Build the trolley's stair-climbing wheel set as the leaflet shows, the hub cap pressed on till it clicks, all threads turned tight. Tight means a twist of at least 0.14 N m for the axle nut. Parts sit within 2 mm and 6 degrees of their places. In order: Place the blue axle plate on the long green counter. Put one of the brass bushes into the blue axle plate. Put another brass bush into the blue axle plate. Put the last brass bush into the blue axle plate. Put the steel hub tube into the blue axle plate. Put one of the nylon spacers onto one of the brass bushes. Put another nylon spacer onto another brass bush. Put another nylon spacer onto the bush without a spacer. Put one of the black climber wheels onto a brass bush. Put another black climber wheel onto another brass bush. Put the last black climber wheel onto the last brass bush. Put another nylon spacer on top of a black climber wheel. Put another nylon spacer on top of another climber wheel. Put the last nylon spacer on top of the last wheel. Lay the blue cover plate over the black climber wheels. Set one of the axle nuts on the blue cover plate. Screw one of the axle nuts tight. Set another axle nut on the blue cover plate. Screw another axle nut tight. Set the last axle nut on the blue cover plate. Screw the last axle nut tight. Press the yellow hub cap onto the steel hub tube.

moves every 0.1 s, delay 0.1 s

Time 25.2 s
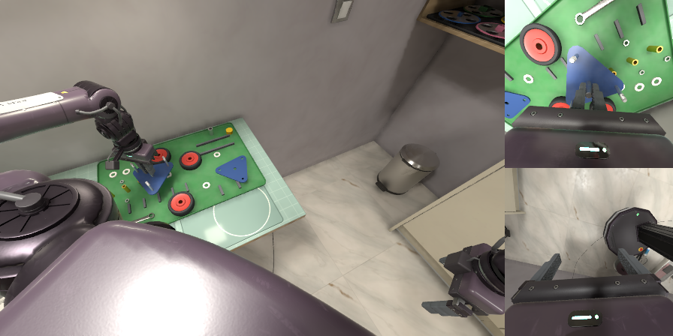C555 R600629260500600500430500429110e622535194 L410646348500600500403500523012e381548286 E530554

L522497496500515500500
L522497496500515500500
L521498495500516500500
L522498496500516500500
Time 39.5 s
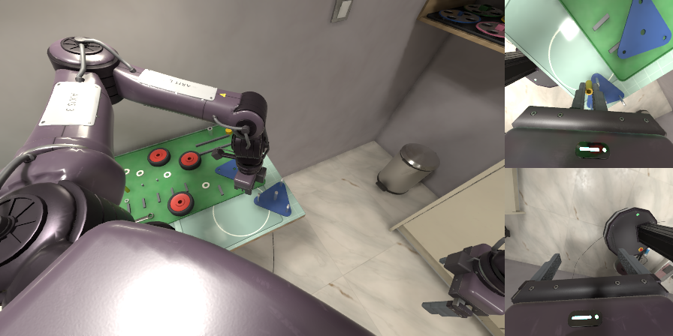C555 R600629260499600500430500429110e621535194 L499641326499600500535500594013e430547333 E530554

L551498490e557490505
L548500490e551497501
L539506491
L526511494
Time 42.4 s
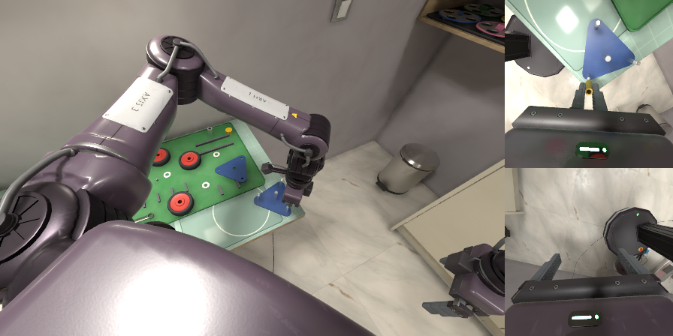C555 R600629260499600500430500429110e621535194 L528649320500600500535500594013e463549335 E530554

L498504499
L499504500
L499504500
L499504499
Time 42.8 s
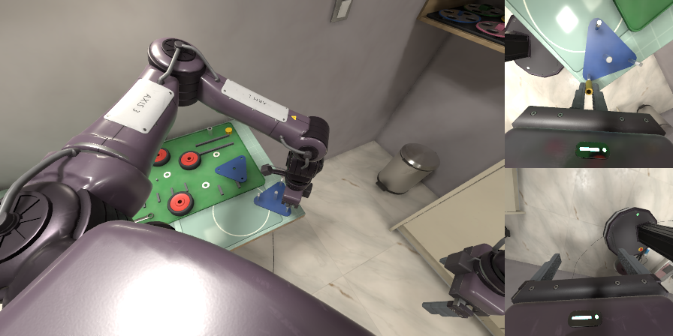C555 R600629260499600500430500429110e621535194 L528651320500600500535500594013e463550335 E530554

hold
hold
L498500500
hold
hold
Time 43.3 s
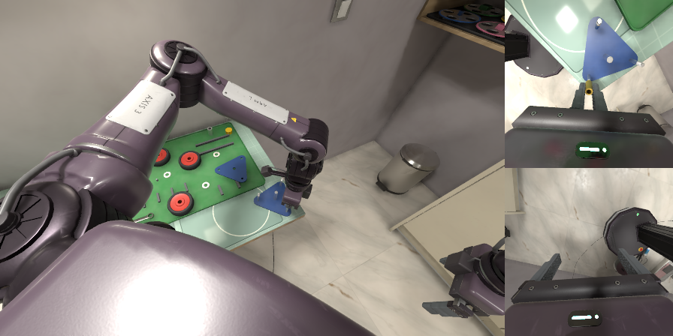C555 R600629260499600500430500429110e621535194 L528652320500600500535500594013e464551335 E530554

hold
L499504499
L499509499
L499511500
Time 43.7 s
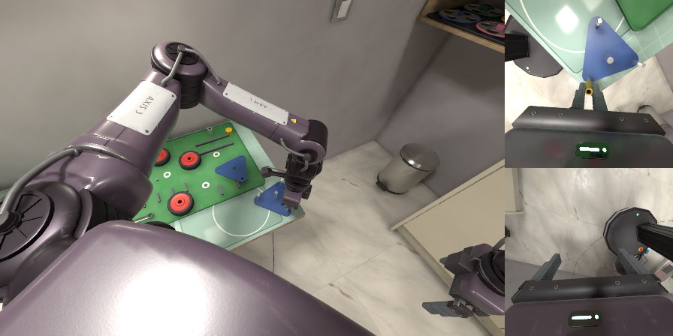C555 R600629260499600500430500429110e621535194 L528654320500600500535500594013e464551335 E530554

L499511500
L499514500
L499518500
L499512500
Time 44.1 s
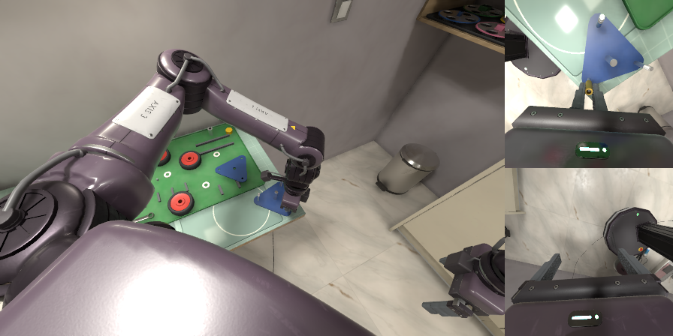C555 R600629260499600500430500429110e621535194 L528659320500600500535500594013e465554336 E530554

L498509499
L498507499
L499505500
L499503500
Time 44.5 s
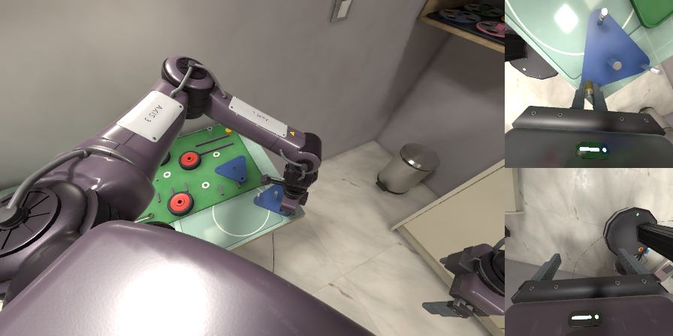C555 R600629260499600500430500429110e621535194 L528663320500600500535500594013e466557335 E530554

hold
hold
L499500499500500500517
hold
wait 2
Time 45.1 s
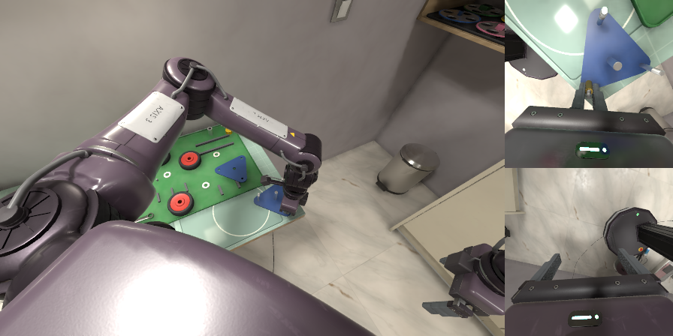C555 R600629260499600500430500429110e621535194 L528664320500600500535500594014e466557335 E530554

hold
hold
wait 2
L499485500e498488501
L497470501
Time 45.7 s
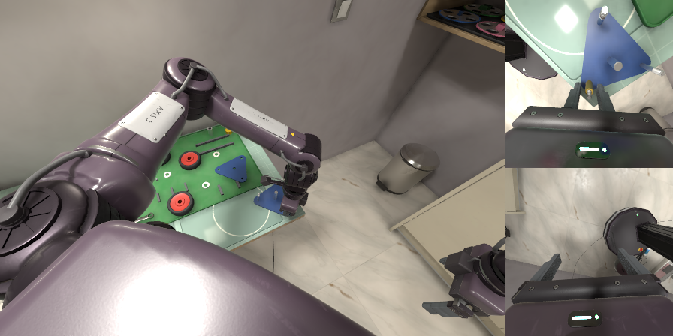C555 R600629260499600500430500429110e621535194 L528663320499600500535500594030e466558335 E530554

L489462503
L478462505500500500503
L464473510
L452488513e453490500
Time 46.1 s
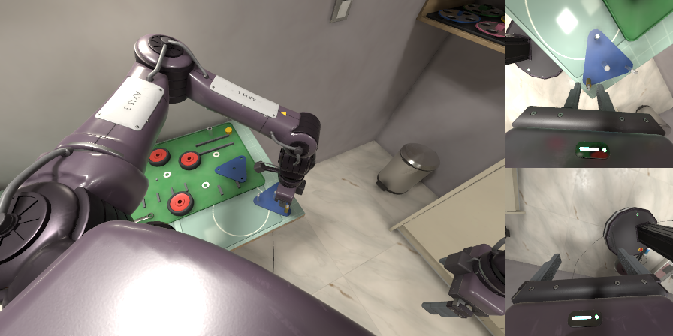C555 R600629260499600500430500429110e620535194 L522647322500600500535500594030e458549336 E530554

L447497515e448493497
L447500515e449498493
L447501515500500500500e449500488
L448501514e451501484
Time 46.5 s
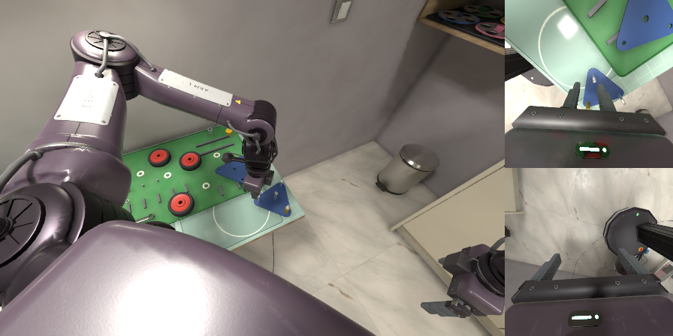C555 R600630260499600500430500429110e621535194 L499647329500600500535500594033e435546334 E530554

L449500514e451503480
L448501514e455505477
L447502512e455504473
L447501511e457507469
